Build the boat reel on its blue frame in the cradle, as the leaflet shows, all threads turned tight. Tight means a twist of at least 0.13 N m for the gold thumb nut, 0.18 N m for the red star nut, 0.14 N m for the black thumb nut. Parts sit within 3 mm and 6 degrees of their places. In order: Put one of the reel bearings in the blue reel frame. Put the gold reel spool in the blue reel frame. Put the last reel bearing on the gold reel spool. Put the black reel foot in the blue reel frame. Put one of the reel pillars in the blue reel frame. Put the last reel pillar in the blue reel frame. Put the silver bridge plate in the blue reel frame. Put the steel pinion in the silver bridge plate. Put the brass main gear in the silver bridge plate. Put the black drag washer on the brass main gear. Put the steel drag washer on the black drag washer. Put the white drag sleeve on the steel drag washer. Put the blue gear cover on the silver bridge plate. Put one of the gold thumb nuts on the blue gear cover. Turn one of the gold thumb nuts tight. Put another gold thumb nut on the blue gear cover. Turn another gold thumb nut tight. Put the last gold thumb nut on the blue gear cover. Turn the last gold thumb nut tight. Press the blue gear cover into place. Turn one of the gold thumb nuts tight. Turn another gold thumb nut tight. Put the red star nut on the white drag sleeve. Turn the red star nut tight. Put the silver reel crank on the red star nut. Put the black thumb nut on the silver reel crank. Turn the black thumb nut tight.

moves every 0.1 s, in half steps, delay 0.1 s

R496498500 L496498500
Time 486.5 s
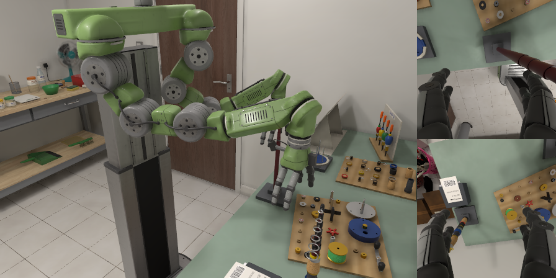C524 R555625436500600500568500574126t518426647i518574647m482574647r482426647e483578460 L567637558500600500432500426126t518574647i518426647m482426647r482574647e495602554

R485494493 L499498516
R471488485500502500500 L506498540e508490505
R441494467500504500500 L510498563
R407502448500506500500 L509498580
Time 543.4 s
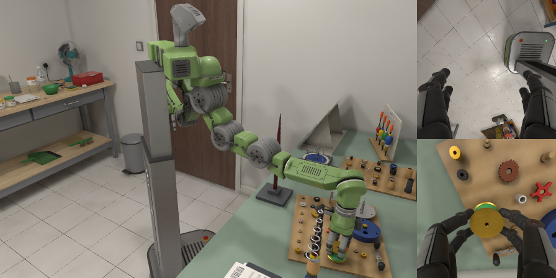C524 R600686443501600500561500580043t519471646i518530646m482529646r482471646e544623497 L432676699500600500531500405126t518574647i518426647m482426647r482574647e465639635

R470452526500484500500
R448462549500468500500
R425472567500456502500
R410478583500446502500
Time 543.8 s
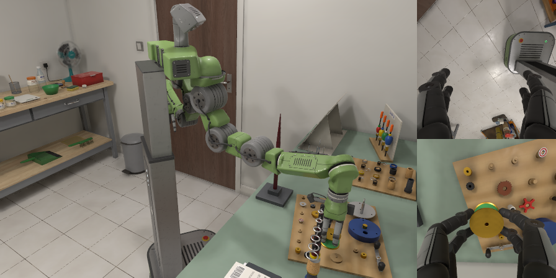C524 R590677452501600499543501590043t519471646i518530646m482529646r482471646e534627506 L432676699500600500531500405126t518574647i518426647m482426647r482574647e465639635

R405480588502442502500e423540574 Le500498500
R406482585502444502500e423526574
R415486577502448502500e428512569
R436498557502460502500e445506553
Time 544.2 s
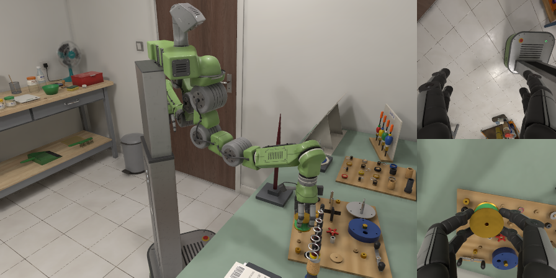C524 R573673467501600499510501600043t519471646i518530646m482529646r482471646e522633518 L432676699500600500531500405126t518574647i518426647m482426647r482574647e465638635

R458510537503474504500
R481510518
hold
hold
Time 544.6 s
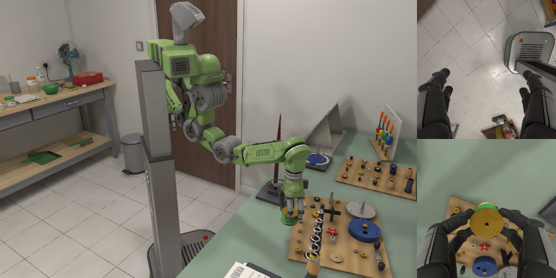C524 R566674474501600499494501600043t519471646i518530646m482529646r482471646e513634526 L432677699500600500531500405126t518574647i518426647m482426647r482574647e465638635

hold
R496498501500498500500
B499505500
R498498502500500500500 B499514499
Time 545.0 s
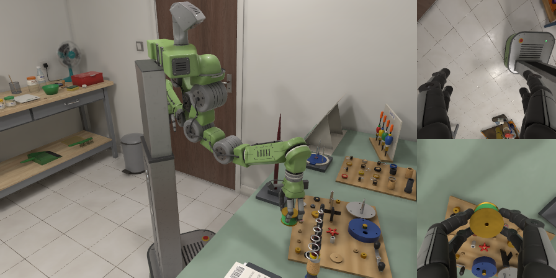C524 R566674474500600500493500600043t519471646i518530646m482529646r482471646e513634526 L432677699500600500531500405126t518574647i518426647m482426647r482574647e465638635

B498525498
B497534497
B495544497
B494552497
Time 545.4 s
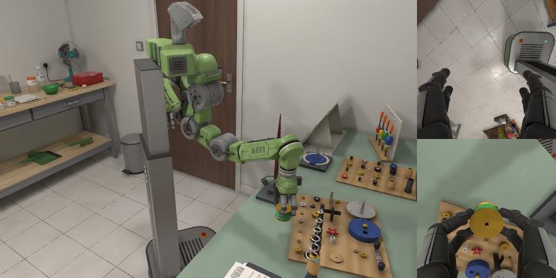C524 R561675483500600500494500600043t519471646i518530646m482529646r482471646e509634534 L428676709500600500531500405126t518574647i518426647m482426647r482574647e462638643

B494558496
B494562495
B494565495
B493567495
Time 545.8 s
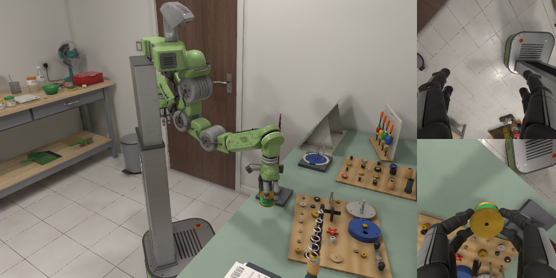C524 R548674508500600500496500600043t519471646i518530646m482529646r482471646e496634561 L418676736500600500530500404126t518574647i518426647m482426647r482574647e450638671

B493568495
B493566495
B494563496
B494558496
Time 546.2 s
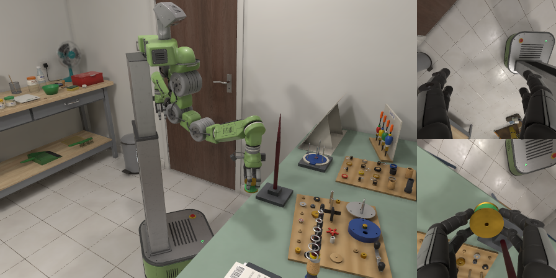C524 R537674530500600500497500600043t519471646i518530646m482529646r482471646e487634580 L410677759500600500528500404126t518574647i518426647m482426647r482574647e443638690

B495553497
R501502496 B495545497
B496536497
B497526498
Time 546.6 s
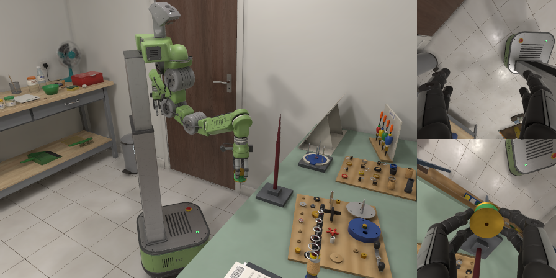C524 R527674549500600499498501600043t519471646i518530646m482529646r482471646e478634600 L403677779500600500527500404126t518574647i518426647m482426647r482574647e435638711

B499516499
B501506501
B508500510
B521497525
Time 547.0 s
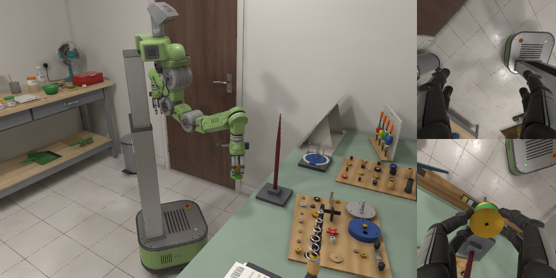C524 R525674554500600500498500600043t519471646i518530646m482529646r482471646e475634607 L401677784500600500527500404126t518574647i518426647m482426647r482574647e432638718

B536497541
B547497552
B553497559
B553497560
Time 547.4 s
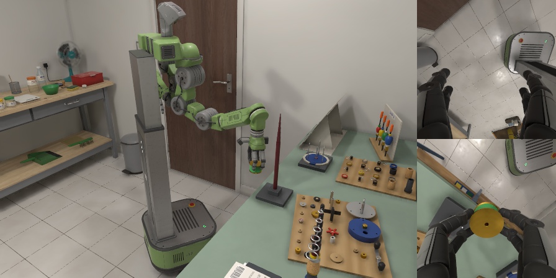C524 R560675573500600500483500599043t519471646i518530646m482529646r482471646e502634619 L403676783500600500541500409126t518574647i518426647m482426647r482574647e443638723

B549497556
B539497546
B526498532
B512499515
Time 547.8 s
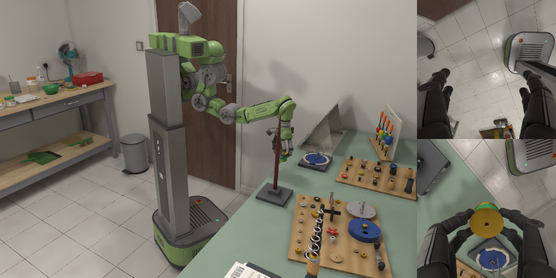C524 R587675595499600500471500596043t519471646i518530646m482529646r482471646e521634632 L405677784500600500552500415126t518574647i518426647m482426647r482574647e451638728

hold
hold
hold
Ri501485496m501486496r501513497
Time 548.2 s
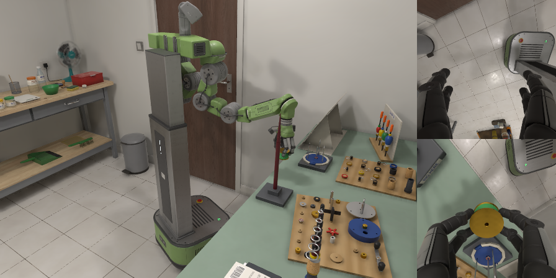C524 R588674597500600500469500595043t519471646i518530646m482529646r482471646e525634635 L403676783500600500554500416126t518574647i518426647m482426647r482574647e452638729

hold
hold
hold
hold
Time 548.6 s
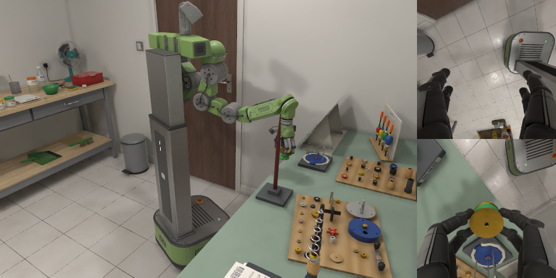C524 R589675598500600500469500595043t519471646i518530646m482529646r482471646e525634635 L404677783500600500554500416126t518574647i518426647m482426647r482574647e452638729

hold
R514466505500498500500
R537438512500496500500
R575426524500494500500
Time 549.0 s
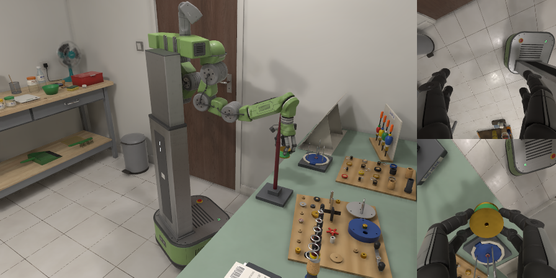C524 R592668598500600500468500595043t519471646i518530646m482529646r482471646e528630634 L404677783500600500554500416126t518574647i518426647m482426647r482574647e452638729

R604434536500492500500i501485496m501486496r501513497
R626444541500490498500i501485496m501486496r501513497
R634462544500488498500i501485496m501486496r501513497e607444492
R632482541500488498500i501485496m501486497r501513497e604450498
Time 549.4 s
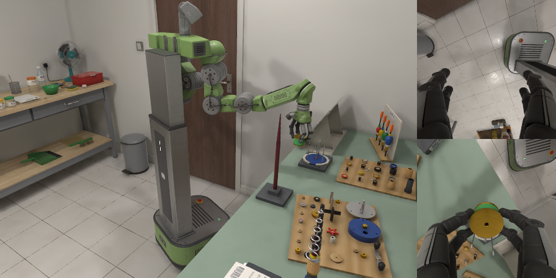C524 R613658605499600500463500593043t519471646i518530646m482529646r482471646e542620632 L404677783500600500554500416126t518574647i518426647m482426647r482574647e452638729

R618496539500490498500i501485496m501486497r501513497
R589514529500492496500i501485496m501486497r501513497
R555526519i501485496m501486496r501513497
R524540507i501485496m501486496r501513497
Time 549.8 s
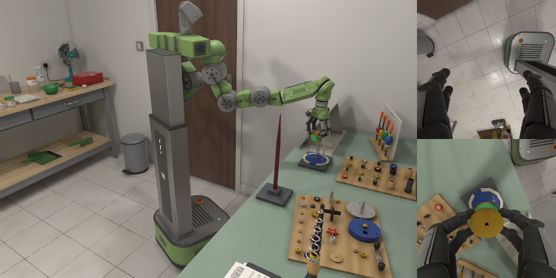C524 R636660613499600500456499590043t519471646i518530646m482529646r482471646e563612632 L404676783500600500554500416126t518574647i518426647m482426647r482574647e452638729

R506544502i501485496m501486496r501513497
R496532500i501485496m501486496r501513497
Ri501485496m501486496r501513497
Ri501485496m501486496r501513497
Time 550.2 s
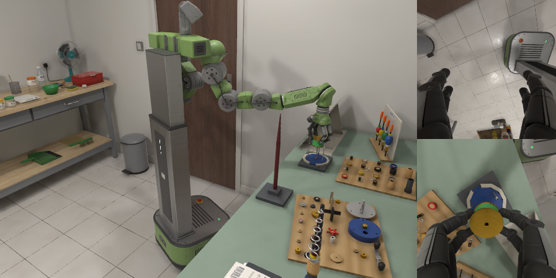C524 R637666613500600500456500590043t519471646i518530646m482529646r482471646e563616632 L404676783500600500554500416126t518574647i518426647m482426647r482574647e452638729

Ri501485496m501486497r501513497
Ri501485496m501486497r501513497
R496502500i501485496m501486496r501513497
R494506500i502485496m502486496r502513497
R494510500i502485496m502486496r502513497
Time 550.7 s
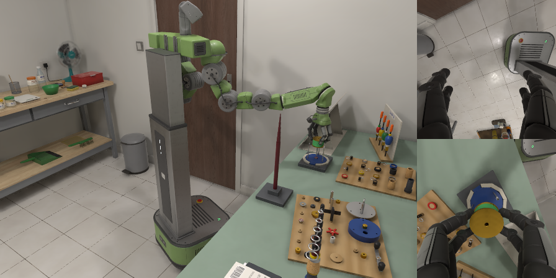C524 R637667613500600500457500590043t519471646i518530646m482529646r482471646e563616632 L404676783500600500554500416126t518574647i518426647m482426647r482574647e452638729

R496510502i502485496m502486496r502513497
R498508502i502485496m502486496r502513497
R498504502i502485496m502486496r502513497
Rt499511497i502485496m502486497r502513497
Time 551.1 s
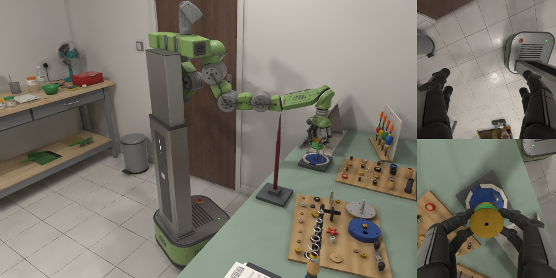C524 R637669613500600500457500590043t519471646i518530646m482529646r482471646e563618632 L404676783500600500554500416126t518574647i518426647m482426647r482574647e452638729

Ri502485496m502486497r502513497
Ri502485496m502486497r502513497
Ri502485496m502486496r502513497
R498498500i502485496m502485496r502513497
R498508500i502485496m502485496r502513497
